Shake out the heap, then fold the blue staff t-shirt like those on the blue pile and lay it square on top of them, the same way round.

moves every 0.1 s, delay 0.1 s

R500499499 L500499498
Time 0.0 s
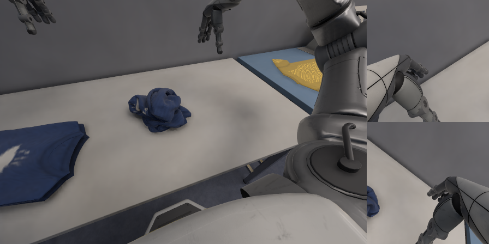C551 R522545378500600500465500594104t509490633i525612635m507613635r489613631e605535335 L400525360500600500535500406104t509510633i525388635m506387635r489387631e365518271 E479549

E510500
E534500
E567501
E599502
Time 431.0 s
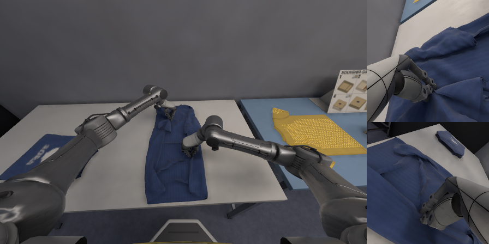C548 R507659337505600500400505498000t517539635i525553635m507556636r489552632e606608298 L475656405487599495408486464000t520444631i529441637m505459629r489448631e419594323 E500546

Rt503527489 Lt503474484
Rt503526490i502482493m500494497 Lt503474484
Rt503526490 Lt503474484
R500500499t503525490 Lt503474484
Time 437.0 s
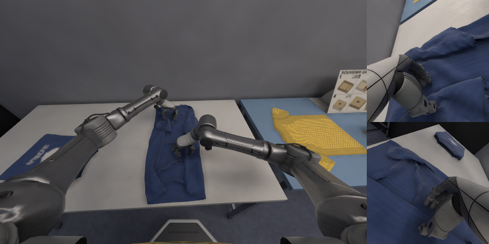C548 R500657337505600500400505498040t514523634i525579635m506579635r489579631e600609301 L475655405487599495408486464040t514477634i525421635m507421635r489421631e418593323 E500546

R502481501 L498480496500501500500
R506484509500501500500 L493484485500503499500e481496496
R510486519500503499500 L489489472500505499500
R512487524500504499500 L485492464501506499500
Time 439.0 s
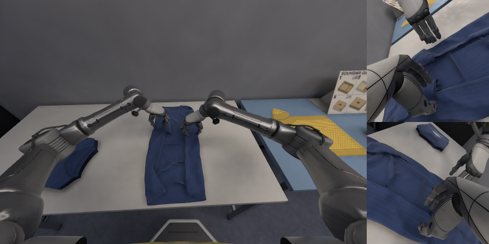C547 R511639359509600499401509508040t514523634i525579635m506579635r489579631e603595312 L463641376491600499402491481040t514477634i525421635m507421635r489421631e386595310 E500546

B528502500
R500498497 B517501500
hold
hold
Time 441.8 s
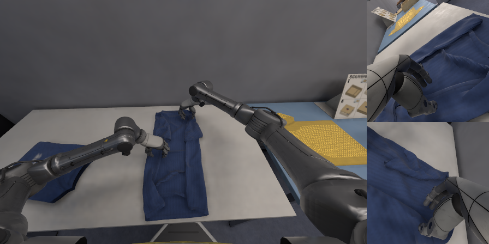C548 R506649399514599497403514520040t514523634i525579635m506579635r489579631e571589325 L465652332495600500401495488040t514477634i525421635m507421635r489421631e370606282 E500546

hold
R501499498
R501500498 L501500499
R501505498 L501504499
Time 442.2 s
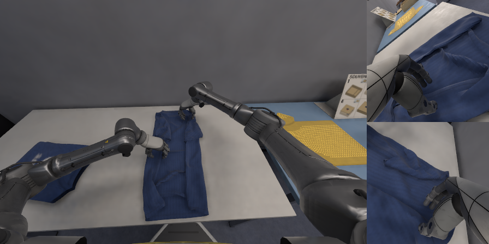C548 R506650400514599498403514520040t514523634i525579635m506579635r489579631e571589325 L465653332495600500401495488040t514477634i525421635m507421635r489421631e370606282 E500546

R501511498 L501509498499500500500
R501514498499501500500 L501511498
R501514498 L501510499
R501509498 L501507499
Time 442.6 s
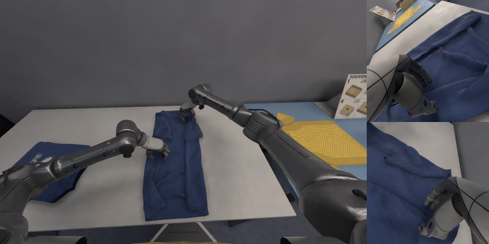C548 R506654399514599497403514521040t514523634i525579635m506579635r489579631e570591324 L465656331495600499401495488040t514477634i525421635m507421635r489421631e371608281 E500546

R501505499 L501503499
R501502499501500500500 L501502499
R501502499 L501502499
hold
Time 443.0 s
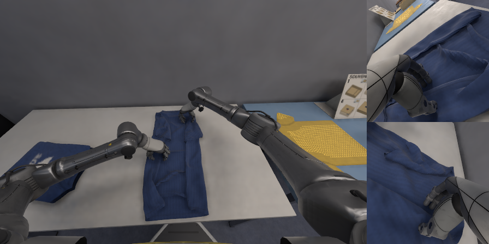C548 R506658399514599497403514521040t514523634i525579635m506579635r489579631e569592324 L465659331495600499401495488040t514477634i525421635m507421635r489421631e371609281 E500546

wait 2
R501499498
Rt500502500i500499500m500499500r500498500 Lt500499500m500501500r500501500
Rt501505500i500495500m500496500r500495500 Lt501495500i500504500m500505500r500505500
hold
Rt501504500i500495500m500496500r500495500 Lm500505500r500505500
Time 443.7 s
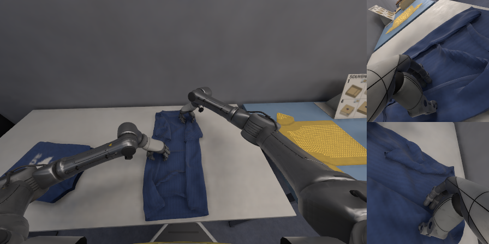C548 R507658399514599497403514521037t514524634i525577635m506578635r489577631e569592324 L465659331495600499401495488038t514476634i525421635m507422635r489422631e372609281 E500546

R501498499500500501500t501504500i500495500m500496500r500495500 L500499499501500499500t501496500i500503500m500505500r500505500
Rm500496500r500495500 Li500503500m500505500r500505500
R501499498t501503500i500495500m500496500r500495500 L501500499t501496500i500503500m500505500r500505500
Rt501503500i500495500m500496500r500495500 Lt501496500i500503500m500505500r500505500
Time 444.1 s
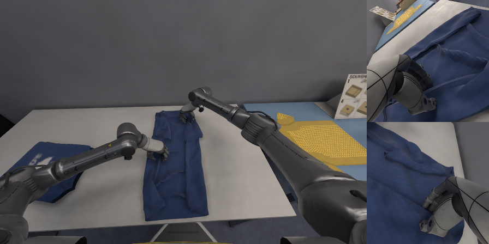C548 R507658399513599497403513521026t515529634i525571635m506573635r489571631e569592324 L465659331496600500401496488028t515471634i525426635m507429635r489429631e371609280 E500546

Rt501503500i500495500m500496500r499495500 L501500499500500499500t501496500i500503500m500505500r500505500
R501499499501500501500t501504500i500495500m500496500r499495500 Lt501496500i500503500m500505500r500505500
Ri500495500m500496500r500495500 L500499499t501496500i500504500m500505500r500505500
Rt501504500i500495500m500496500r500495500 Lt501496500m500505500r500505500
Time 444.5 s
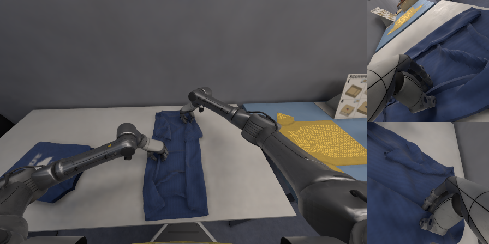C548 R507658399513599497403513521017t516533634i525565635m506568635r488565631e569593323 L465659331497600500401497488019t516467634i525430635m507435635r489435631e371609280 E500546

Rt501504500i500495500m500496500r500495500 L501499499500500499500t501495500i500504500m500505500r500505500
R501499498500499501500i500495500m500496500r500495500 Lt501495500i500504500m500505500r500505500
Rt501504500i500495500m500496500r500494500 L500500499t501495500m500505500r500505500
Rt501504500i500494500m500495500r500494500 Lt501495500i500504500m500505500r500505500
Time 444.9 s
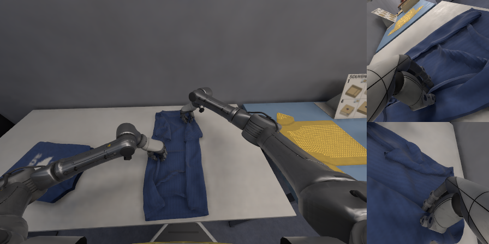C548 R507658399512599498403512520008t516537634i525559636m506563635r488559632e570593323 L465659331498600499401498488009t516463634i525434635m507441635r489441631e371609279 E500546

Rt501504500i500494499m500495500r500494500 Lt501495500i500504500m500506500r500505500
Rt501504500i500495499m500495500 L501500499501500499500t501494500m500506500r500505500
R501499499500500501500t501505500m500495500 Lt501493499i500504500
Rt501506500m500495500 Lt501494499i500504500
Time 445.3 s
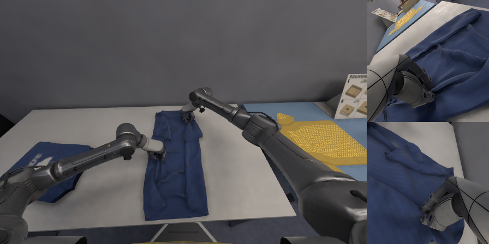C548 R507658399511599498403512520000t517539635i526554636m506558635r489552632e570593323 L465659332498600500401498488002t517460635i525438635m507445637r489447632e371609279 E500546

Rt501507500m500494500 L500500499500500499500t501497499i500505500m499504498
Rt501509498i498494498m500497499 Li500506500
Rt502519494i497490496m500494497 Li500506500
Rt503527489i495485494m499491495 Li500507499
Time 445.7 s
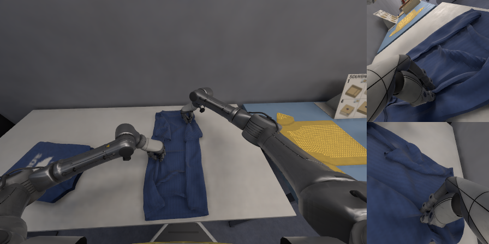C548 R507658399511599498403511520000t517540636i526554636m506555637r489551632e570593323 L465659331500600500401500488000t517460636i525442636m507446637r489449631e370609278 E500546

Rt504529488i495485493 Lt501490497i499505498m500505497
Rt503528488i496484493 Lt502481494i498508496m499507496
Rt503528489 Lt503473490i496512495m499510495
Rt503527489 Lt503472489i496513494
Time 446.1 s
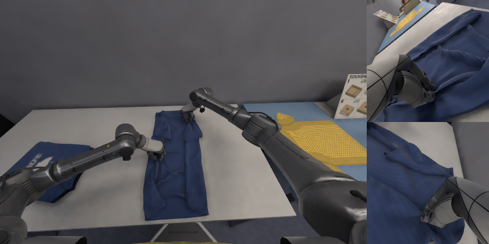C548 R507658399511599498403511520000t517542636i520556636m506553636r489551632e570593323 L465659331500600500401500488000t517460635i526445636m507446637r489449631e370609278 E500546

Rt503527489 Lt503473489
Rt503527489 Lt503473489
Rt503527489 Lt503473489
Rt503527489 Lt503473489
R499496498500500501500t503527489 L502498499t503473489
R498492498501500502500t503527489 L504495500t503473489
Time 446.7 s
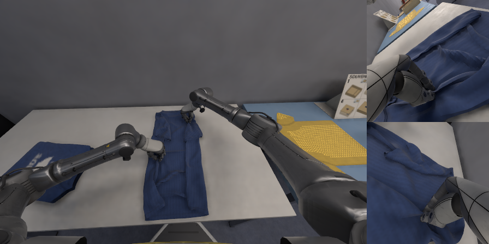C548 R507658399511599498403511520000t517542635i518556636m505553636r489551632e570593323 L465659331500600500401500488000t517459635i524444636m507446637r489449631e370609278 E500546

R497489498501500502500t503527489 L505493500t503473489
R497488499500500502500t503527489 L505492500t503473489
R496488499500500502500t503527489 L505492499t503473489
R496488498501500502500t503527489 L505492499t503474489
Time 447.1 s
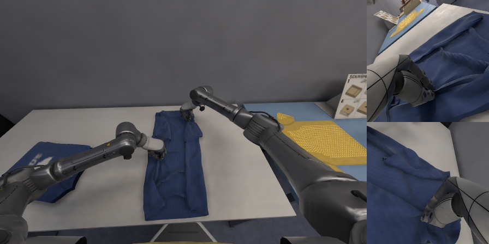C548 R505654399508600498402508520000t517542635i518556636m505553636r489551632e571593323 L466657332500600500401500488000t517458635i524443636m507446637r489449631e371609280 E500546

R493491498t503527489 L506493500500500499500t503474489
R490495498t503527489 L508496500t503474489
R487498498t503527489 L510498500500500500500t503474489
R486499498t503527489 L510499499t503474489
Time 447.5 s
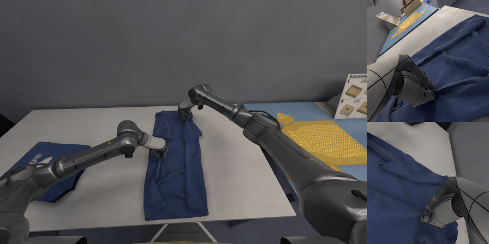C548 R502651399506600499402507520000t517542635i518556636m505553636r489551632e570592324 L469655332500600500401500488000t517458635i524443636m507446637r489449631e372609281 E500546

R487498498t503527489 L510498499t503474489
R487497498t503527489e488495503 L510498499t503474489
R486497497t503527489 L511499500t503474489
R487498497t503527489 L511499500t503474489
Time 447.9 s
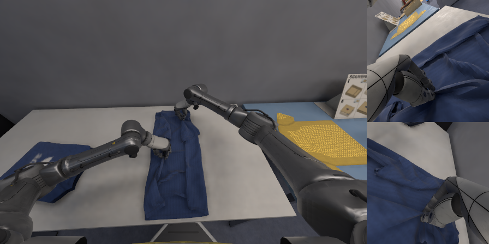C548 R495651399507600499402507520000t517542635i518556636m505553636r489551632e566591325 L473654332500600500401500488000t517458635i524443636m507446637r489449631e375610283 E500546

R491499498t503527489 L507499499t503474489
Rt503527489 L504499499t503474489
Rt503527489 Lt503474489
Rt503527489 Lt503474489
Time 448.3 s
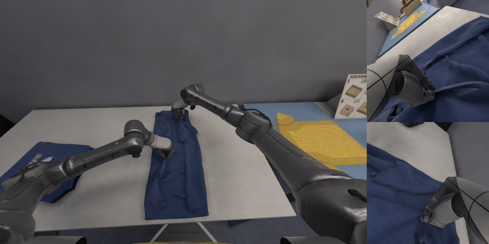C548 R492651399507600499402507520000t517542635i518556636m505553636r489551632e563591325 L476654332500600500401500488000t517458635i524443636m507446637r489449631e377611285 E500546

Rt503527489 Lt503474489
Rt503527489 L500499499t503474489
Rt503527489 Lt503474489
Rt503527489 Lt503474489
R502499498t503527489 Lt503474489
Rt503527489 Lt503474489
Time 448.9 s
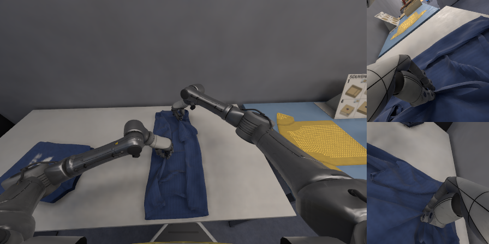C548 R492651399507600499402507520000t517542635i518556636m505553636r489551632e563591325 L475654332500600500401500488000t517458635i524443636m507446637r489449631e377611285 E500546

Rt503527489 Lt503474489
Rt503527489 Lt503474489
Rt503527489 Lt503474489
Rt503527489 Lt503474489
R501498499500501500500t503527489 Lt503474489
R500499498500504501500t503527489 L502500499t503474489
R500501498500509501500t503527489 L504501499t503474489
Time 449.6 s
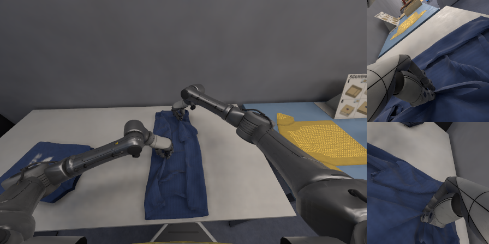C548 R492651398507600499402507521000t517542635i518556636m505553636r489551632e564591325 L475654332500600500401500488000t517458635i524443636m507446637r489449631e377611285 E500546

R500503497500511501500t503527489 L505502499t503474489
R500503498501512501500t503527489 L504503500t503474489
R500502498501512501500t503527489 L504503500t503474489
R499503497501512501500t503527489 L504502499t503474489
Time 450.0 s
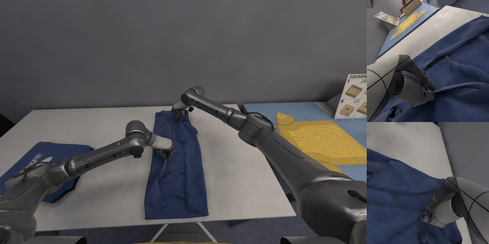C548 R491652398505600498406505535000t517542635i518556636m505553636r489551632e567594323 L477656332500600500401500488000t517458635i524443636m507446637r489449631e378612285 E500546

R499503497501512501500t503527489 L504502499t503474489
R499503498500512502500t503527489 L504502499t503474489
R500502498500508501500t503527489 L504501499t503474489
Rt503527489 Lt503474489
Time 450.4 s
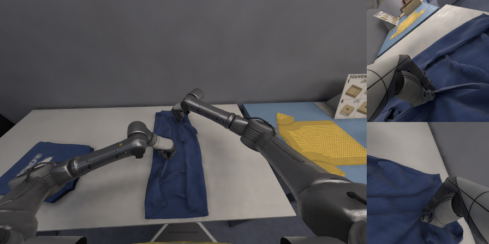C548 R491653398504600498413504549000t517542635i518556636m505553636r489551632e569598321 L478657332500600500401500488000t517458635i524443636m507446637r489449631e379614285 E500546

Rt503527489 Lt503474489
Rt503527489 Lt503474489
Rt503527489 Lt503474489
Rt503527489 Lt503474489
Rt503525490i503483493m501494496r500502500 Lt503476490i498513494m499508495r500498500
Rt501511495i505492497m501505499r500509500 Lt501490495i500501498m500497497r500491501
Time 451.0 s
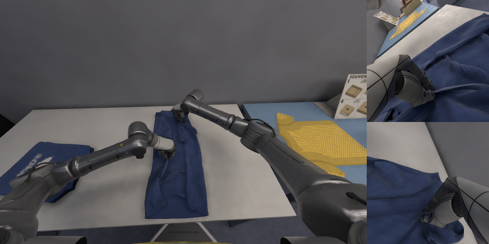C548 R491654398503600498415504553000t517542635i518556636m505553636r489551632e569599320 L479657332500600500401500488000t517458635i524443636m507446637r489449631e380614285 E500546

Rt498491499i504510500m501518500r500520501 Lt498509499i501486500m500483499r500480501
Rt497481499i502522500m500522500r500521500 Lt497519500i501479500m500479500r500478500
Rt496478499i500522500m500519500r500514500 Lt496523501i500479500m500482500
Rt498486499i501516499m500511499r500510499 Lt498514500i500488499m500489499r500490499
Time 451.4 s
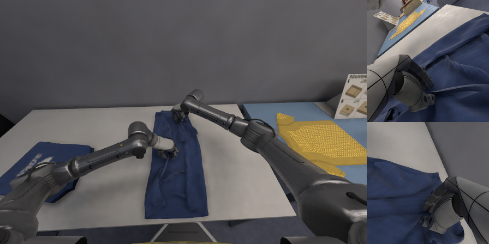C548 R491654398503600498415504553024t515531634i524569636m507572636r488571632e569599320 L478657332500600500401500488025t515469634i525428636m506428636r489428632e380614285 E500546

Rt499495500i500505500r500507500 Li500497499m500495499r500494500
Ri500501500 Lt500500499r500496500
Rr500502500 Lt500499500
Rt500501500
hold
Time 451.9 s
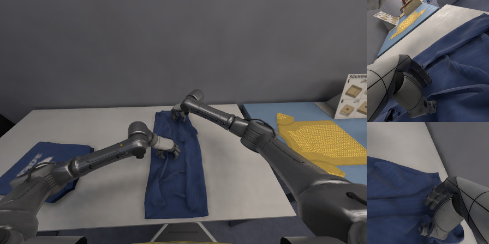C548 R491654398503600498415504553041t514522634i525579636m507579635r488579632e569599320 L479657332500600500401500488040t514477634i525421635m506421635r489420632e380614285 E500546

hold
Li500500501
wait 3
R501495499 L500496499
R501486499 L500487499
R501478499 L501479499
R501475498 L501475499
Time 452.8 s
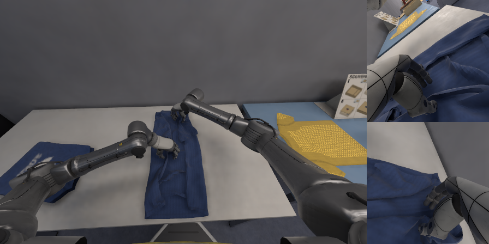C548 R491652398503600498415504553040t514522634i525579636m507579635r488579631e570598321 L478655332500600500401500488040t514477634i525421636m506421635r489420632e379613286 E500546

R503479494500498500500 L499478501500498500500
R507490482500494500500 L494484507500494500500
R510499472500490500500e521502495 L489489512500491500500
R512503468499489499500e523502494 L488491514500490500500
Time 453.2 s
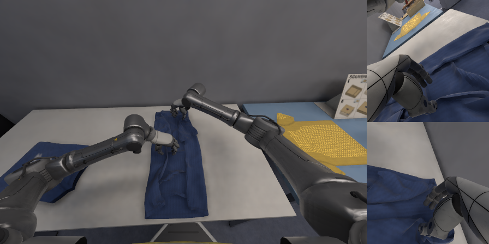C548 R492644395503600499413503550040t514522634i525579636m507579635r488579631e574596321 L477646334500600500401500484040t514477634i525421636m506421635r489420632e378609288 E500546

R512503467499488499500 L488492514500490500500
R511504467499488499500 L487492514500490501500
R511502467499488500500 L487492514500490501500
R511503467499488499500 L487492514500490500500
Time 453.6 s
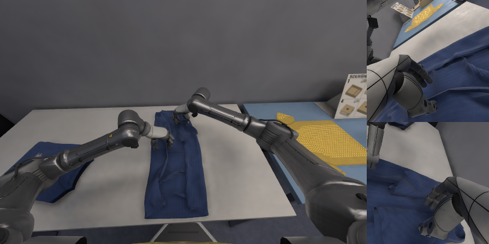C548 R496645381505600500406505535040t514522634i525579636m507579635r488579631e584597317 L472643340500600500405500470040t514477634i525421636m506421635r489420632e375607287 E500546

R512503467499488499500 L487492514500490500500
R511503467498489499500 L487491514501490500500e500501498
R511503468498489499500 L488491514501490501500e500501499
R512503467499488499500 L488492513500489501500
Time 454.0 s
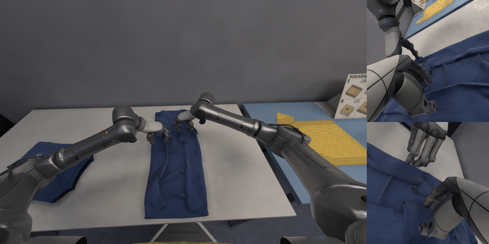C548 R501647368506600500402506519040t514522634i525579636m507579635r488579631e593599313 L466640347500600500410500456040t514477634i525421636m506421635r489420632e374607286 E500546

R510503472499490500500 L489493511500491500500
R506501484499494500500 L494496506
hold
R500500499
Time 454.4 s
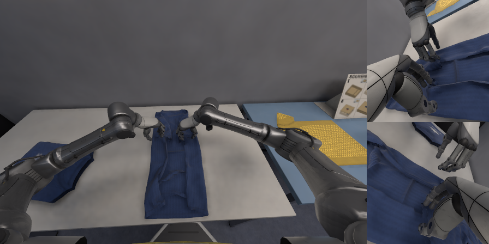C548 R504648358506600500400506505040t514522634i525579636m507579635r488579631e598599310 L462637352500600500416500446040t514477634i525421636m506421635r489420632e373606286 E500546

hold
hold
R499505492500499500500
R497512485
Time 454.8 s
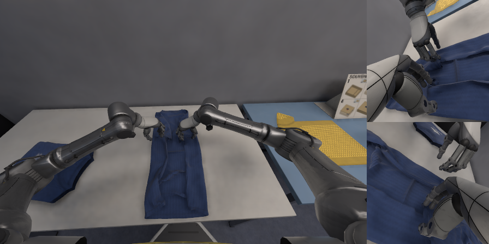C548 R504648357507600500400507505040t514522634i525579636m507579635r488579631e598599310 L462637352500600500416500446040t514477634i525421636m506421635r489420632e373606286 E500546

R496515482500498500500
R496513484500498500500
R498511489
R499508495
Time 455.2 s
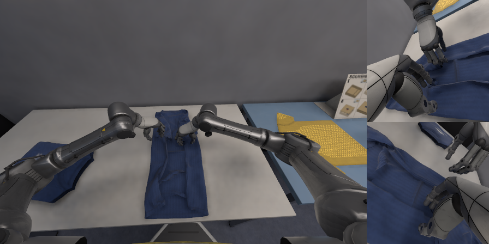C548 R503653352507600500400507503040t514522634i525579636m507579635r488579631e598603308 L462637352500600500416500446040t514477634i525421636m506421635r489420632e373606286 E500546

R500506498
R501506499
R501507499
R500506499
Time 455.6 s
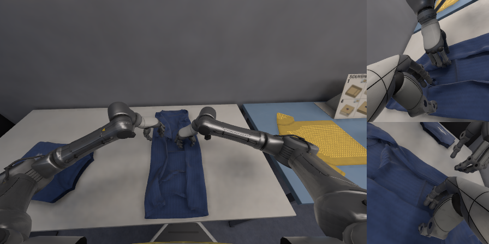C548 R502657350507600500400507502040t514522634i525579636m507579635r488579631e598605307 L462637352500600500416500446040t514477634i525421636m506421635r489420632e373606286 E500546

R500503499
hold
hold
Rt500502500i500497500m500499501r500498500
Rt501505500i500494499m500496500r500495500
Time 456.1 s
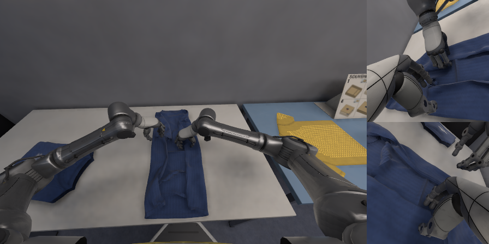C548 R502659350507600500400507502040t514522634i525579636m507579635r488579631e598605306 L462637352500600500416500446040t514477634i525421636m506421635r489420632e373606286 E500546

Ri500494500r500495500
R501500499500499501500t501504500i500495500m500495500r500495500
Rt501504500i500496500m500495500r500495500
Ri500494500r500495500
